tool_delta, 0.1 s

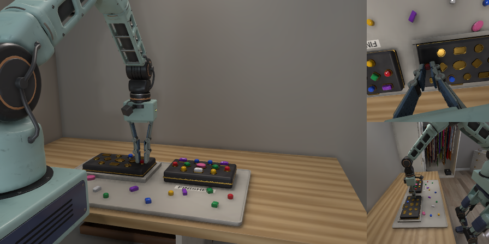R -134 348 1018, 0 100 0, -99 0 12, 14. Base. Camera 417, 0 23 97, 100 0 0

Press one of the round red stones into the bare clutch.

R500500499500500500486 B500500500
